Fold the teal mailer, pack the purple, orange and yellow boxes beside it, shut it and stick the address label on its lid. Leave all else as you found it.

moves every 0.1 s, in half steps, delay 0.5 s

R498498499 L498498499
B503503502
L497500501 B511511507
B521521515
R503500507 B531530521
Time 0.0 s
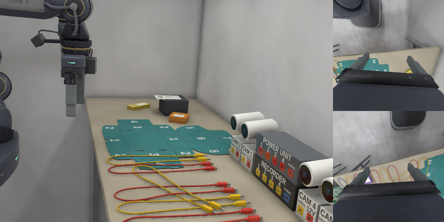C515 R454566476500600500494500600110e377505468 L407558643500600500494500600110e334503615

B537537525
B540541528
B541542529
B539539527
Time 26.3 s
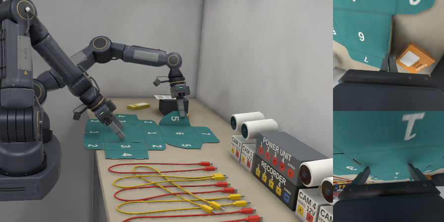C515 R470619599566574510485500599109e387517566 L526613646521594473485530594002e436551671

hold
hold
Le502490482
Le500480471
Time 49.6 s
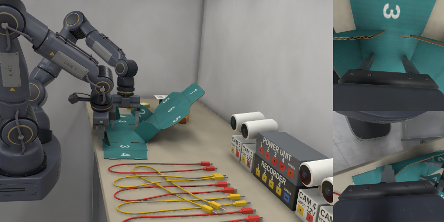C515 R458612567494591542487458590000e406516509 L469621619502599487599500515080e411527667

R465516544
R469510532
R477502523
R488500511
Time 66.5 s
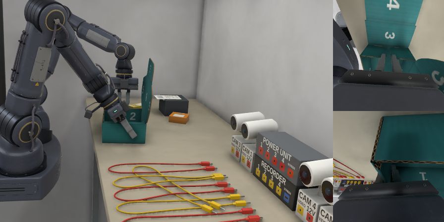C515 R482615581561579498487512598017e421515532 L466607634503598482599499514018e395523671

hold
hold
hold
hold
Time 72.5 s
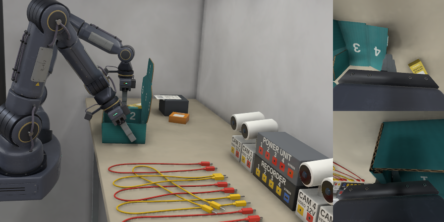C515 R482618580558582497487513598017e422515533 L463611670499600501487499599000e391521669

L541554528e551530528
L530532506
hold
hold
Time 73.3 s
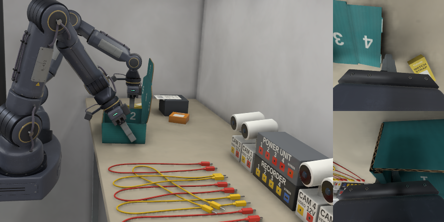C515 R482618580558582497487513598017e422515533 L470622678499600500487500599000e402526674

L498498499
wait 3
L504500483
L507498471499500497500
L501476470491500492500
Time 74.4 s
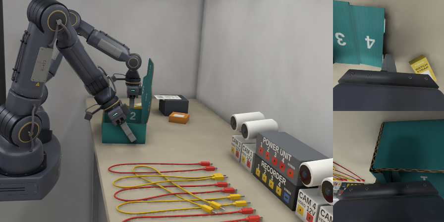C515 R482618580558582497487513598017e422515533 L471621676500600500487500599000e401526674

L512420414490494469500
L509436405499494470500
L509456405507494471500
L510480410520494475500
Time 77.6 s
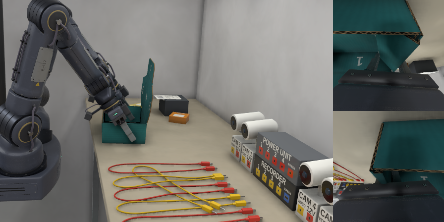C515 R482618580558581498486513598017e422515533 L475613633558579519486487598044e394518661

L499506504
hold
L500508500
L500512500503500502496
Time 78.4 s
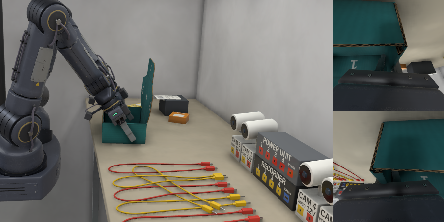C515 R482618580558581498486513598017e422515533 L475615636559579518486487598018e393518662

hold
hold
L499508497
hold
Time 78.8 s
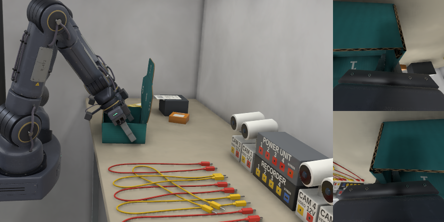C515 R482618580558581498486513598017e422515533 L475616637559579518487487598017e393518662

hold
hold
L501512498
L500518500
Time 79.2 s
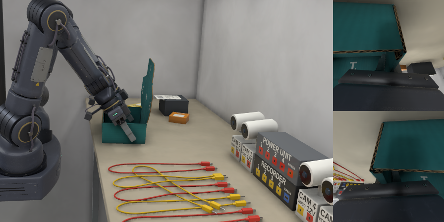C515 R482618580558581498486513598017e422515533 L475616637558579518487487598017e394518662

L499522502
L499526502
L501528503503498499500
L501526503
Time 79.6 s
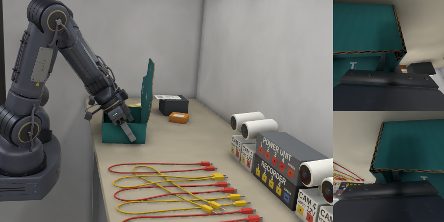C515 R482618580558581498486513598017e422515533 L475616637558579519487487598017e394518662

L502526501
hold
hold
hold
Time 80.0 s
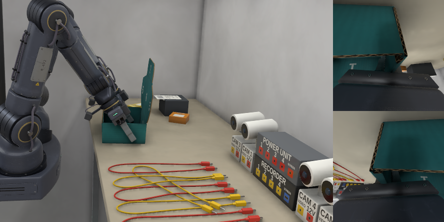C515 R482618580558581498486513598017e422515533 L474617637557580519486486598017e395518661

R502498497497500491500 L500504500502502494500
R503488495496500492500 L498490499501502496500
R511484498 L508486503
R522488503 L520490506
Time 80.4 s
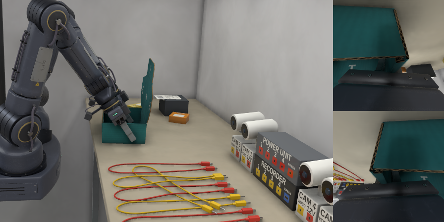C515 R482618580558581498486513598017e422515533 L474618637556581519486486598017e396518661

R533496505 L530494509
R539500507 L538496511
R534500506 L534498511504500498500
R524498504498500499507 L523498509504500498508
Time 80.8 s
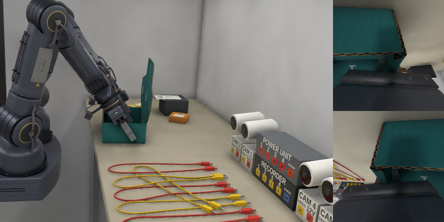C515 R483617580559581497486514598016e421515532 L475617637555581518487488598016e394519662

R512498496 L510496507
R504496491498502499524 L502496508503500499524
R501492491 L497494508
R497482501498500499500 L497480501
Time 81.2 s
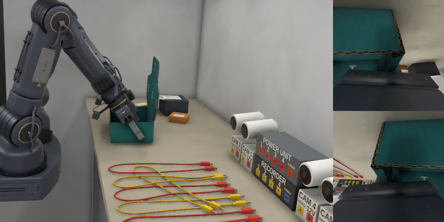C515 R491616582560580497486514598016e425516535 L482617639557580518487487598016e399520662

R490442508 L496440492
R484404506500502500506 L491402492500500500507
R480396479503514502500 L482394519498504506500
R483416447505530506512 L476414561497510512512
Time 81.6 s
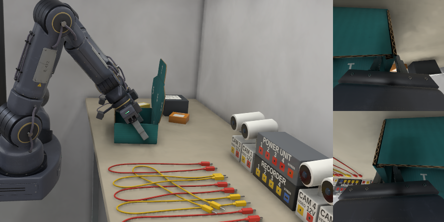C515 R492615581560580497487514598040e425516534 L484616641557580519487486598040e399520662

R491450414509546508500 L473446600494516520500
R494478387513556509509 L476474624495518525513
R499494374515558510500 L509494622494522527500
R501500370512554511506 L546504599493524529508
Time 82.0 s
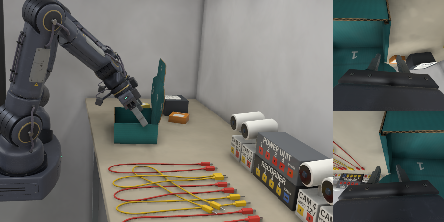C515 R490598580560580495491513599046e417514525 L482598641556581518488486598047e386517663

R506506374509544508500 L584514557495520525500
R509510373508536506505 L607518517496514519507
R511510374507530504500 L613520490497512515500
R512510375504526505505 L612524474497512515508
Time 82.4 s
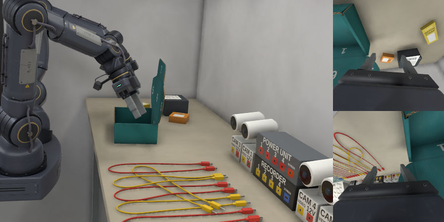C515 R488591557549585482528505596067e409515514 L480590666543590508503490599072e379517666

R514510379504524505500 L605526460497512515500
R516510378505524503504 L595528453498512513500
R514510376505524503500 L559516467
R513508378505524503505 L520504489500502500500
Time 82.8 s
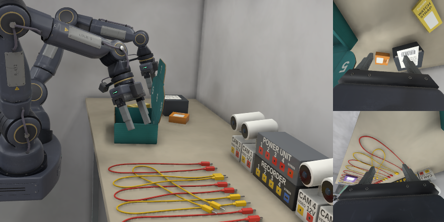C515 R490593529538589475554501584078e403516507 L501594672527596499517496599087e408528672

R512506383505524503500
R513508381505524503504
R515508382504524505500
R513506381504524505505
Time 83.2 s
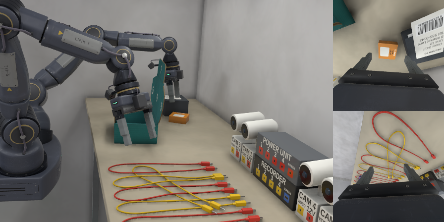C515 R493596502530591472568500573087e402516507 L520600664516599496525500597095e432542666

R514506384505524503500
R514506384505524503504
R514506384505524503500
R514506384505524503505
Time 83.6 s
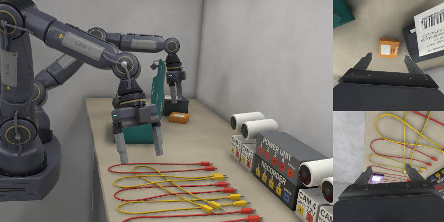C515 R496597476522593472581499559096e411517510 L520600664517598495525500597095e432542666

R514506384505524503500
R512506390503522502500
R506502434502512501500
R501496481
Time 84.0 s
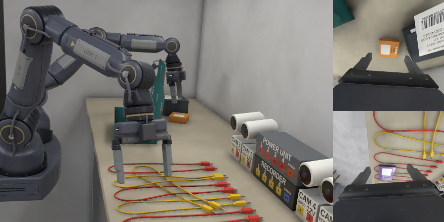C515 R499599449513595473590500543105e429523509 L520600664517598495525500597095e432542666

hold
R499496502
hold
hold
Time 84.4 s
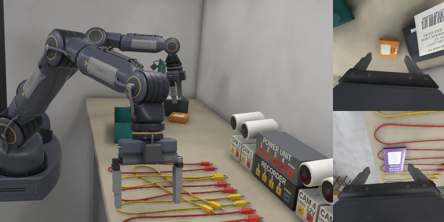C515 R501601428506597475596501529110e444536500 L521600663517598496525500597095e431542666

R496496502
L496500502
hold
R499496502
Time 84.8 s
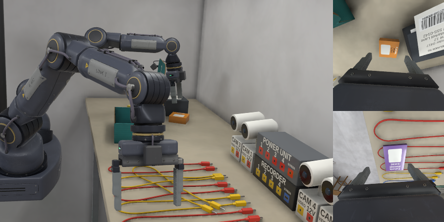C515 R502601428507596474596501529110e444536500 L520600664517598495525500597095e431542666

L497498501
hold
R509516497500502500500 L500518500
R533548491498504499500 L506554499
R543568486499504497500 L510572500
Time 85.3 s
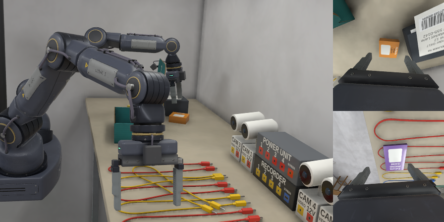C515 R501600428507596474596501530110e444535500 L520600664517598495525500597095e431542666

R530564484 L510562500
R512552486 L506548499
R502546489498500499500 L503542499
R502534494498500499497 L502532501500502500497
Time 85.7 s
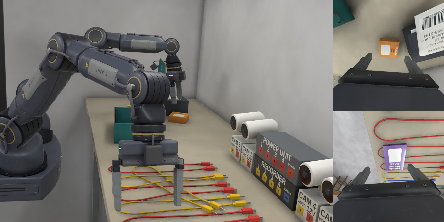C515 R503603427507596474596501529110e447539499 L521603664517598495525500597095e432543667

L500514500
R497500501 L499502502
R497496501500500500497
L497498501500500500497
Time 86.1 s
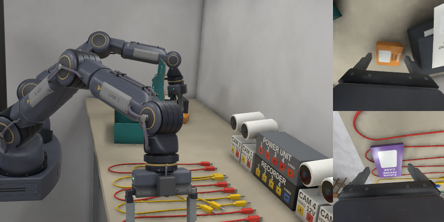C515 R509617424507596474596500527110e452547495 L523616663517598496525500597095e435547667

R499498502500500500497
L497498501500500500497
R496498502500500500497
L499498502500500500497
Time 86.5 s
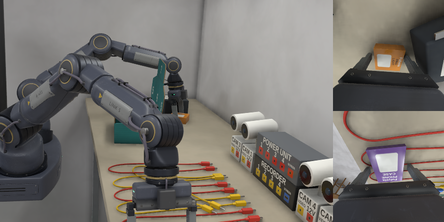C515 R510620423507596473596500527104e453548495 L523620663517598495526500597092e436548668

R499496502500500500497
R499496502 L497500501498500499497
R497498501500500500497
L496498502500500500497
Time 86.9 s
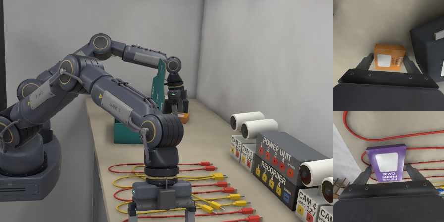C515 R510620423507596474596500527098e453548495 L523620663517598496526500597086e436548667

R499498502498500499497
L499498502500500500497
R496496502500500500497
R497496501 L497500501500500500497
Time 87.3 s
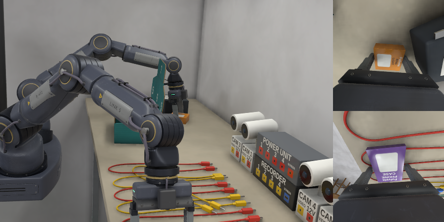C515 R510620423507596474596500527092e453548495 L523620663517598495526500597080e436548668

R497496501501500498497
R499498502
hold
R499476502500500500497 L501472503
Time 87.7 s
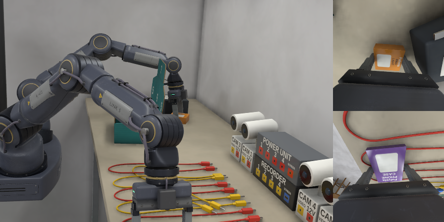C515 R510620423507596473596500527086e453548495 L523619663517598495526500597075e436548668

R498436503 L504426508e501498496
R494408515498496499500 L494394513501496498500
R489410541500488500500 L470394516500494500500
R482432570500478500500 L440414517498490499500
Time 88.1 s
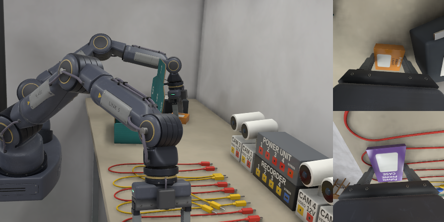C515 R510620423508596474596500527084e453548495 L523619663517598495526500597074e436548668

R477460598500468500500 L409442520500484500500
R474482613500462500500 L389468521500482500500
R473492617500462500500 L382480517500480500500
R473492622500460500500 L377488511500480500500
